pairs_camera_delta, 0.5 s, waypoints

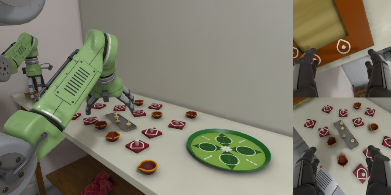R -120 30 689, -4 57 82, 100 -3 7, 126, tips 18 -74 147, 18 74 147, -18 74 147, -18 -74 147. L -563 -28 1069, 3 94 34, 34 31 -89, 126, tips 18 74 147, 18 -74 147, -18 -74 147, -18 74 147. Base. Camera 360, -1 -95 -31

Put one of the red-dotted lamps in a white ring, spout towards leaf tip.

R: position x=+0 y=+13 z=+4 rotation rx=+0.0 ry=+0.0 rz=+0.1 grip=-19 thumb thumb_x=+0 thumb_y=+12 thumb_z=+0 index index_x=+0 index_y=-13 index_z=+0 middle middle_x=+0 middle_y=-12 middle_z=+0 ring ring_x=+0 ring_y=+12 ring_z=+0 | base forward=+0 left=+0 turn_left=+0.0
